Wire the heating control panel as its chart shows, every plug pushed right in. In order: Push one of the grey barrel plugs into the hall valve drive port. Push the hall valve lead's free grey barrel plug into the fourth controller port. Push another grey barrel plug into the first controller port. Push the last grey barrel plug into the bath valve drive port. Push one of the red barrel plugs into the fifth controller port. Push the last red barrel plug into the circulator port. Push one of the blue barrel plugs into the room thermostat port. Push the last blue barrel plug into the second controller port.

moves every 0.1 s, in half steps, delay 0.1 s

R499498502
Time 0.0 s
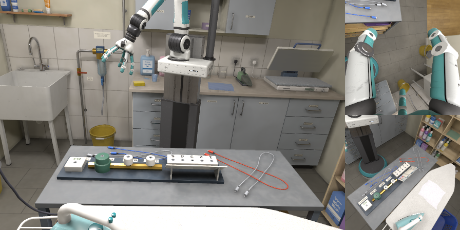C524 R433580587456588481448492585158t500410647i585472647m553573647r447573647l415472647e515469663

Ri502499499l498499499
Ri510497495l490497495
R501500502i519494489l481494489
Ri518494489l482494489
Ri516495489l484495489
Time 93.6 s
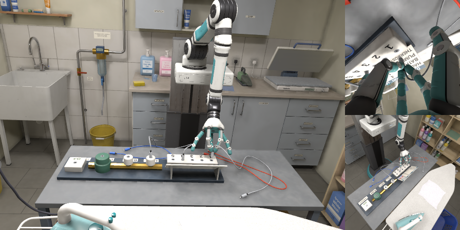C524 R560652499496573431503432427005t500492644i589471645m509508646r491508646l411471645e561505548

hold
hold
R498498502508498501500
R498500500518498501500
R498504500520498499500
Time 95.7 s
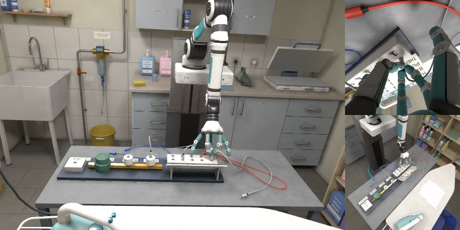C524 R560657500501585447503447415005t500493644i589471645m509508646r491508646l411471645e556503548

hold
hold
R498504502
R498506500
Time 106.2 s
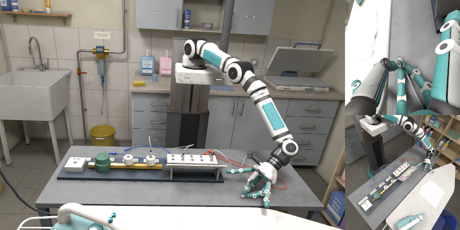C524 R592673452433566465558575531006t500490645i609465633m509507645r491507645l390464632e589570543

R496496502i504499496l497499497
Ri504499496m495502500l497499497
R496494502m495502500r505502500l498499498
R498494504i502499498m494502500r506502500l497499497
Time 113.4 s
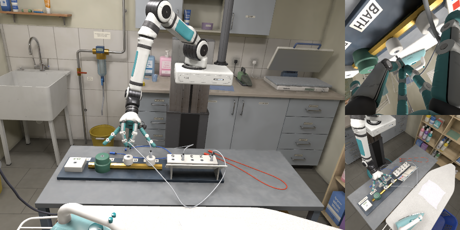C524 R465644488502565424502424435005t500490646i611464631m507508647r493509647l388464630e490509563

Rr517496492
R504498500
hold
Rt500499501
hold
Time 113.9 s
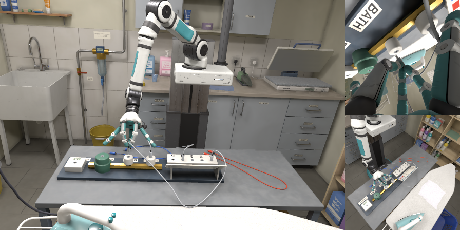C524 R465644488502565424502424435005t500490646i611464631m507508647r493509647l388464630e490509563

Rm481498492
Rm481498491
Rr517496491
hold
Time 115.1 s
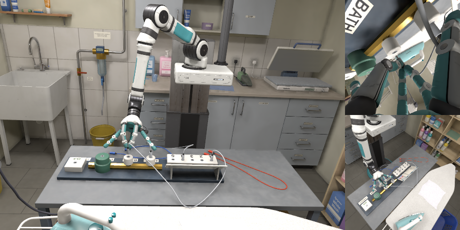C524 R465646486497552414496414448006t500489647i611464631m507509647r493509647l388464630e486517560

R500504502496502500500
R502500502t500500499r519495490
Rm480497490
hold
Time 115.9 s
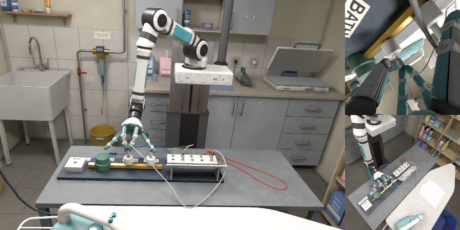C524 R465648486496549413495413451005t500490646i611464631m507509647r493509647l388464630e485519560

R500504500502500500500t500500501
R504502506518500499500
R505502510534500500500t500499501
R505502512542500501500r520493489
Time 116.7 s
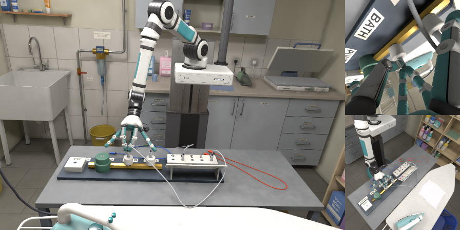C524 R465649488496573431496431428009t500489647i611464631m506512648r492512648l388464630e492510560

Rm480490486r521489486
Rm480490486r521489486
Rm480490486r521489486
Rm480490486r522489486
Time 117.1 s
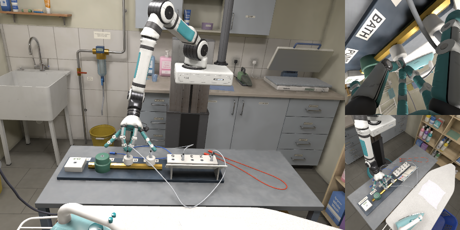C524 R465649488496573432496431427008t500489647i611464631m506511647r493510648l388464630e493510560

Ri503499497m480489486r522489485
Rr522489485
Rm479489486
Ri502499498
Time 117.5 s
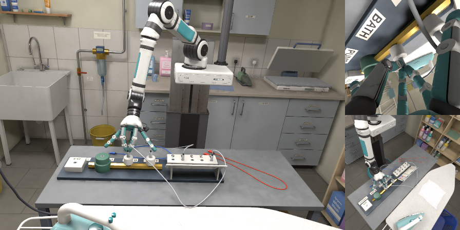C524 R465649488496573432496431427007t500489647i612464630m507510647r493509647l388464630e493510560

R504502504r522489485
R504506504
R504510504m479489486
R504514506m479489485r523489484
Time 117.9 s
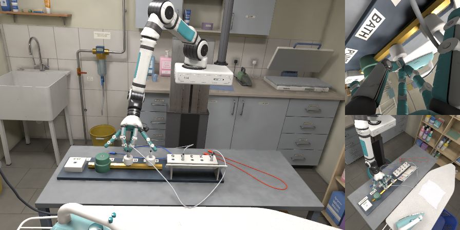C524 R465650487496572431496431428006t500489647i613463629m507509647r493509647l388464630e492510560

R503518508
R503522508m479488485
R503524508m478488485
hold
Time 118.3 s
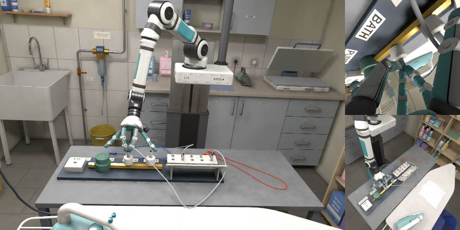C524 R465650488496571430496430429008t500489647i613463629m507511647r493510648l388464630e492511560

R504520504m477486484r523487483
R504516504
R504514502m477485483r523486482
hold
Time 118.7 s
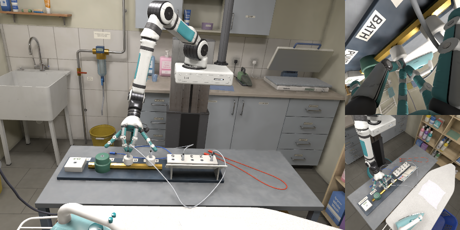C524 R465650488496572430496430429008t500489647i613463629m507511647r493510647l388464630e492511560

Rm477485483r523486482
Rm477485483
hold
R502512504t500496500m479488483r521489482
R502508502t500493500m482491484r519493483
R502506502t500490500m485496485r516497484
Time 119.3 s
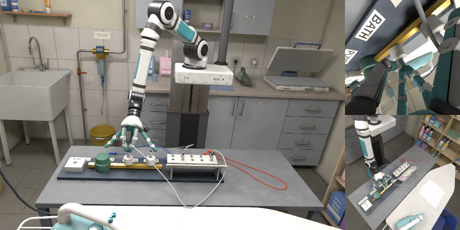C524 R465650488496572431496431428009t500486647i613463629m507510646r492510646l388464630e492510560

Rt500489500m488500487r514501486
R501502508m489501489r513503489
R503498510m490502491r512503491
R503496512t500499500m490502494r511503494
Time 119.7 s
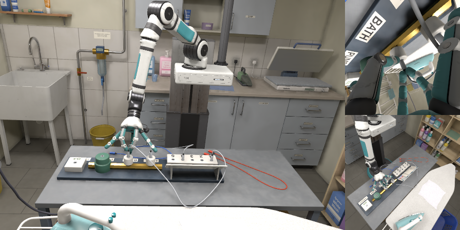C524 R465651488496573432496432427023t500476647i613463629m509514641r492515641l388464630e492511560

R501492514m491501495r510502496
R501488516m491501497r509501497
R503486520m492500498r509501498
R502482524m492499499r509501499
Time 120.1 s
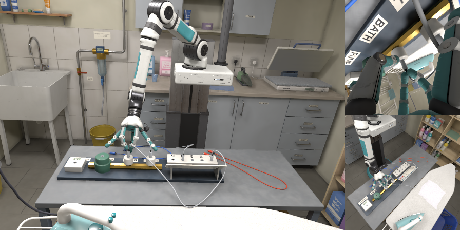C524 R465650490496573432496432427028t500475647i613463629m507519642r494521642l388464630e492509561

R502478524m495500500r505500500
R503474516m503502504r496501504
R503474512m505502504r494500504
R501478508r494500503
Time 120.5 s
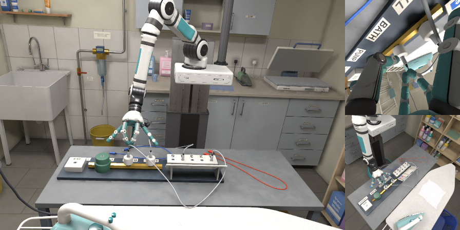C524 R466645494496573432496432427030t500475647i613463629m509520645r492522645l388464630e493504564

Rm505499501r494498501
hold
Rr497499500
Rt500501499l499499499
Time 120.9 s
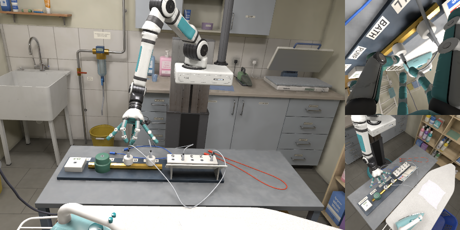C524 R466644494496573432496432427032t500475647i613463629m514519646r486520646l388464630e494503565

R503492510t500504499m499498500r501497500
R507482521500502500500t500504498i499500501m499498499r501498499l500500499
R519468537502502498500t500501500m500499500r501499500l499500499
R538456553506502498500
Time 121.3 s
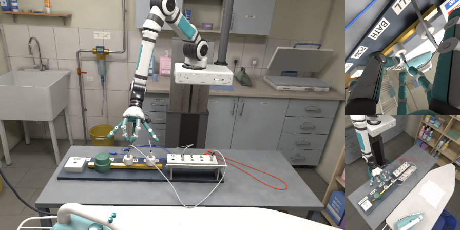C524 R468640499496574433494433426027t500479645i613463629m513518646r487518646l388464630e495499568

R560454560512498503500t500502499m498498499r502498499l501500501
R576462558521492510500t500500501m500500501r500500501l499500500
R581472550527486512500t500501500m499500500r500499500l501500500
R577482542529484514500t500503499i498501501m498498499r502498499l502501502
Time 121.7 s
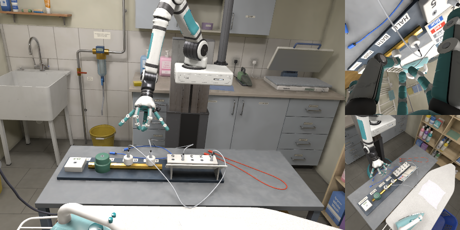C524 R482632511495582443502443418027t500479646i613463629m513518646r487518646l387463629e509486575

R572490533529482514500t500500501i500500499m499500500r500499500l500500499
R568494527529480514500t500503499i500501500m499498499r502498499l499500499
R564496525529480514500t500498501i502499498m501500501r500501501l496499496
R563498522527480514500
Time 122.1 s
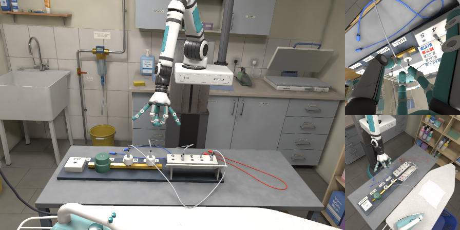C524 R497631518491592462520464409023t500481646i612464629m512516646r488516646l391465633e521480578

R553500518523482514500r499501501l496499496
R545502515521484512500
R541504513519484509500
R543504513521482510500
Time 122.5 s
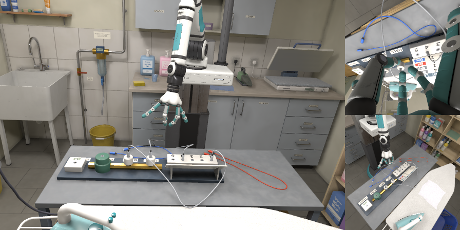C524 R508631521486596475534481408026t500479646i612463629m513517647r488517647l391465633e529479578

R547506513523480512500
R551506516525480514500
R551506514525480516500
R551508512525478516500
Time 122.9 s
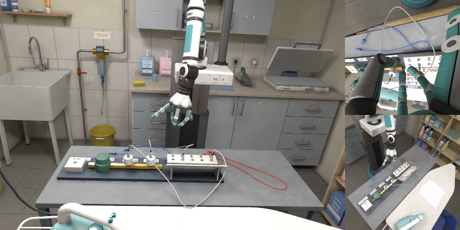C524 R519632524478597491549503413026t500479646i612463629m513517647r488517647l391465633e537480574

R551508512525478514500
R549508512525480516500
R549510512525480516500
R549512510525480516500
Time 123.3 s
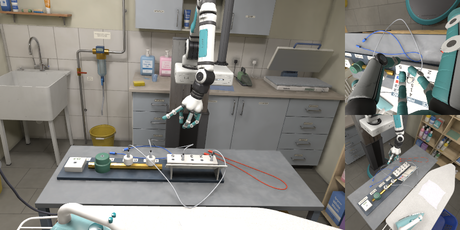C524 R530635527467594505560525424026t500479646i612463629m513517647r488517647l391465633e546484568

R549514510523480516500
R552516508523480518500
R554516508525480518500
R556520508525480518500
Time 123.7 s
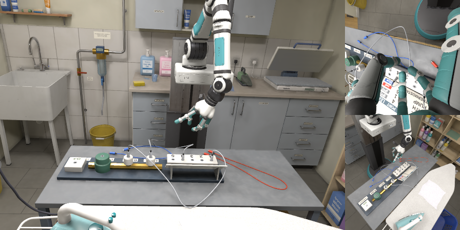C524 R541638529453587515566547441026t500479646i612463629m513517647r488517647l391465633e558491560

R556524506523480520500
R560528504523482522500
R566534503523482522500
R570548497521482520500
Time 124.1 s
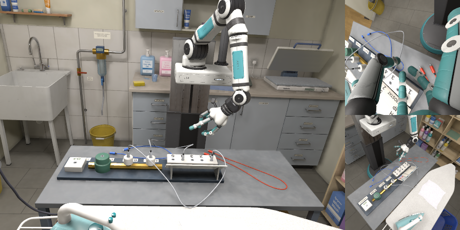C524 R555644529437574522564566461026t500479646i612463629m513517647r488517647l391465633e574505553

R571560491517484517500
R555568484509490511500
R534568476
R514554477
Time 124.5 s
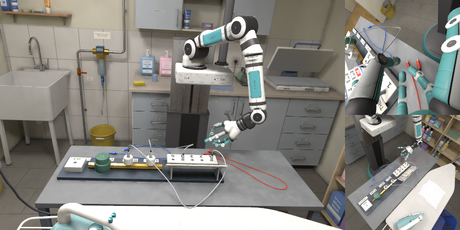C524 R567658526428566522560575472026t500479646i612463629m513517647r488517647l391465633e587525548

R501534484498502498500
R497516492
hold
hold
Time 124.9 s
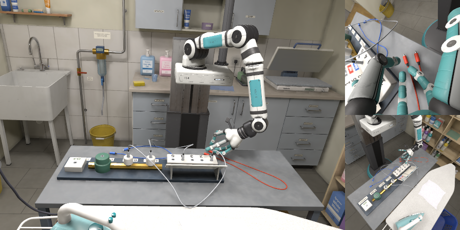C524 R568663523429567523560574471026t500479646i612463629m513517647r488517647l391465633e587530546

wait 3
R496498502
hold
hold
R494504502
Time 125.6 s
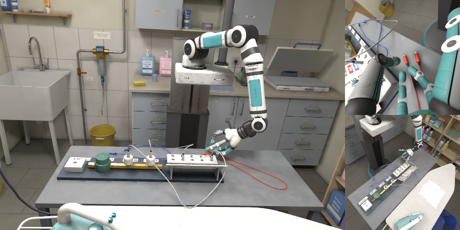C524 R567663523429567523560574470026t500479646i612463629m513517647r488517647l391465633e587529546

R488510503
R484516503500498500500
R482520505
R486522505
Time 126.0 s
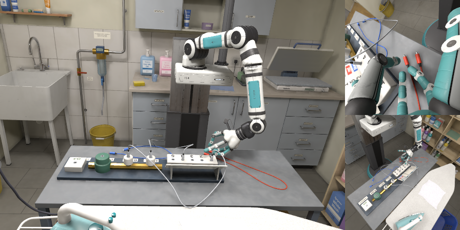C524 R565666523429566522560574471026t500479646i612463629m513517647r488517647l391465633e587532545

R490522505
R492516505
R494510504
R494506504
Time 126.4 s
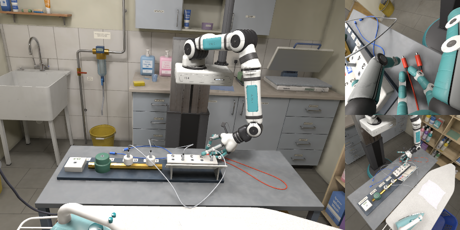C524 R563670524429566522560574471026t500479646i612463629m513517647r488517647l391465633e586535544

R492504505
R489502507
R489504507t500501500m499500500r501498500
R494508504t500505500m497497501r503496500
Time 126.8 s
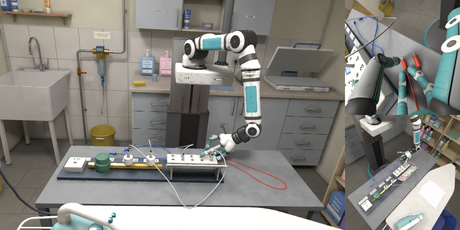C524 R562671524429567522561574471025t500479646i612463629m512515646r488517647l391465633e586535543

R500512502t500508500m495495501r505493500
R500510502t500506500m497499501r503496500
Rt500505500m499504501r504497500
R496504502t500501499m497502500r502501499
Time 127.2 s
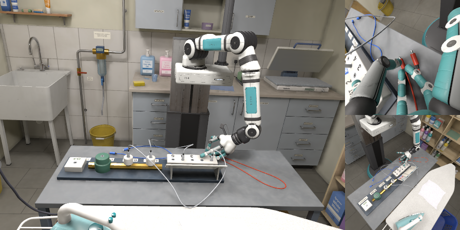C524 R562673524429567522561574471011t500486647i612463629m510508646r490510646l391465633e586536543

Rt500503498i498501502m495500499r504498498l498499498
Rt500504497i496502504m494499499r504497498l501500500
R496500502t500504498i495502505l502500502
R496496502i494502505l502501502
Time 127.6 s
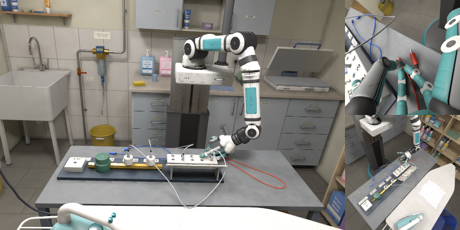C524 R562673524429567522561574471005t500490644i610464631m508505645r491508646l393465634e586537543

Ri494502505m496501499l501500501
R498496502i494502505r504499498
R498494502i494502504l502500501
R498494502i495502503
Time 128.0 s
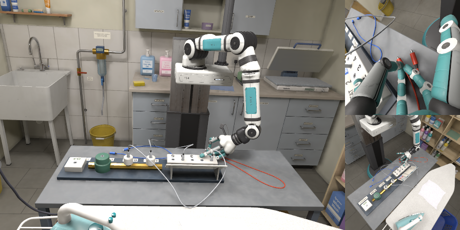C524 R562673524429567522561574471004t500491644i604466637m508505645r491508646l394466636e586536543

R498492502i497501502
R498488502i498501502l503501502
R498484502l504502503
R498476504l504502503
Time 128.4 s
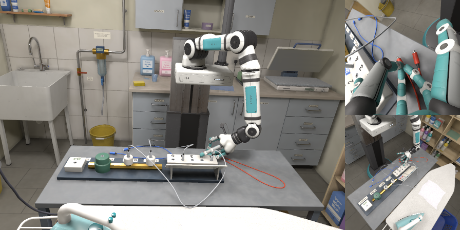C524 R562671524429567522560574471004t500491644i600468640m508506645r491508646l397466637e586534544

R498470502i500500499l503501502
R498468502i501499499l502501501
R498470502i501500499l502501501
Ri499500500
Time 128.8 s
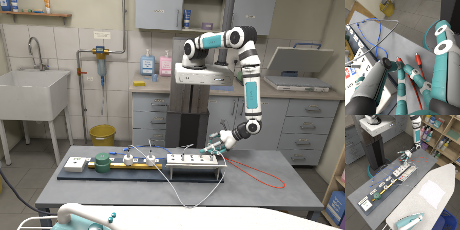C524 R562665525429567522561574471004t500491644i599468640m508506645r491508646l401468640e585529545

R498494502
hold
hold
hold
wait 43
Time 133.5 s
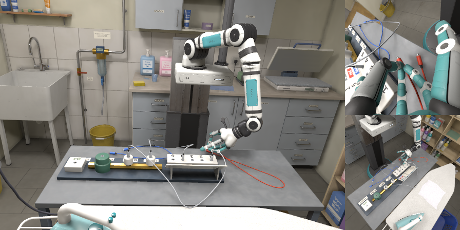C524 R562664524429567522560574471004t500491644i598468640m508506645r491508646l402468640e585528545

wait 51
R498482502498500498500
R498464502
R492438499494502498500
R486420497492504495500
R480414493489506489500t500501500i500500501m496500499r504498498l501500500
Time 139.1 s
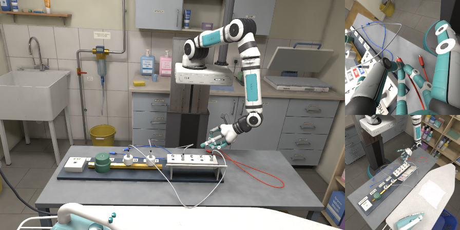C524 R561654524430569520561572468004t500491644i598468640m508506645r491508646l402468640e581516549

R477422490485508483500i498501502m496499499r505498498l503500502
R475436490481510479500t500502499i495502503m495498498r505497498l505501503
R475450490480512476500l505502503
R475458490480512476500i496501502l505502503
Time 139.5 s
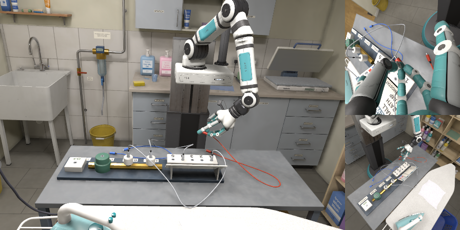C524 R557639522442580515568558456002t500492643i595469642m508505645r492507645l405469642e570498557

R473462490480512476500i496501502l504502502
R473466490478514476500i496501502
R471470490477514478500l502501501
R471474490477514478500
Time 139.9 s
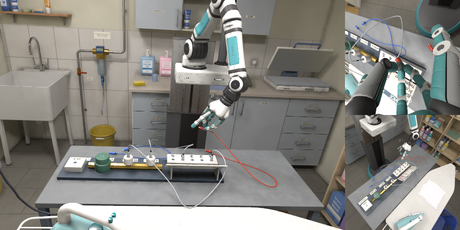C524 R552632519458591506572537441002t500493643i591470644m508505645r492507646l410471645e559487566

R469478490477514478500l501500500
R467480490477514478500l501500500
R467482488477516480500
R467486488477516480500
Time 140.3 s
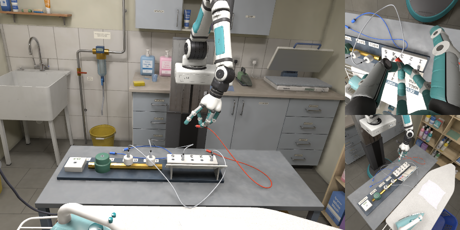C524 R546627515474596494569514429001t500493643i590471645m508505645r492507645l411471645e550480573

R467490488475516480500
R465492487475516480500
R465496487477516480500
R465500487477516480500
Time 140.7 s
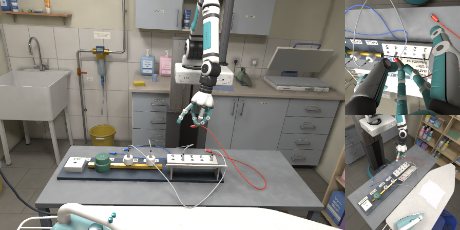C524 R539626512487597479560491420001t500493643i590471645m507505645r492506645l411471645e543478578

R465502487477516480500
R465506487477518482500
R463510485475518482500
R465514485475518480500
